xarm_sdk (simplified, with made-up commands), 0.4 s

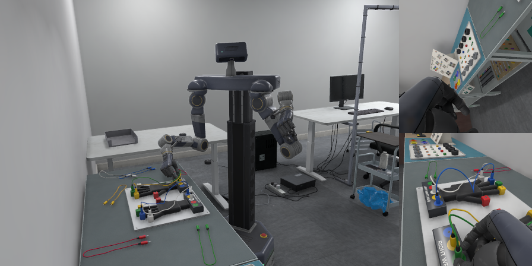R 444 -130 827, -7 54 -84, 98 19 4, 5, tips 16 33 124, 16 61 125, 6 44 69, -10 41 62, -22 40 55. L 319 448 1075, 20 61 -77, -95 31 0, 12, tips 15 -28 124, 15 -66 125, 7 -44 74, -10 -40 66, -22 -39 59. Base. Camera 1619 767 1451, -82 -52 -25, -52 85 -4
right.set_servo_cartesian([443.8, -129.8, 826.6, 177.2, -33.2, 102.3])
right.set_gripper_position(41)
right.move_thumb(16.0, 32.8, 123.7)
right.move_index(15.7, 61.1, 124.9)
right.move_middle(6.3, 43.6, 69.1)
right.move_ring(-9.9, 41.4, 61.8)
right.move_little(-21.8, 40.2, 55.1)
left.set_servo_cartesian([318.7, 447.7, 1074.7, 180.0, 40.1, -107.8])
left.set_gripper_position(105)
left.move_thumb(15.4, -28.1, 124.3)
left.move_index(14.9, -65.8, 125.1)
left.move_middle(6.6, -44.1, 74.0)
left.move_ring(-9.7, -40.4, 66.1)
left.move_little(-21.7, -39.1, 59.3)
base.move(0.0, 0.0, 0.0)

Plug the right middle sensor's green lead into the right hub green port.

right.set_servo_cartesian([443.3, -123.2, 842.9, 179.6, -30.8, 101.1])
right.set_gripper_position(51)
right.move_thumb(15.3, 31.6, 124.0)
right.move_index(15.7, 61.5, 124.6)
right.move_middle(6.5, 43.5, 72.8)
right.move_ring(-9.9, 41.4, 64.8)
right.move_little(-22.0, 40.1, 58.5)
left.set_servo_cartesian([318.9, 447.5, 1074.5, 179.9, 40.1, -107.8])
left.set_gripper_position(107)
left.move_thumb(15.3, -28.3, 124.4)
left.move_index(15.1, -66.4, 124.7)
left.move_ring(-9.7, -40.6, 66.3)
left.move_little(-21.3, -39.1, 58.9)
base.move(0.0, -0.2, 0.0)
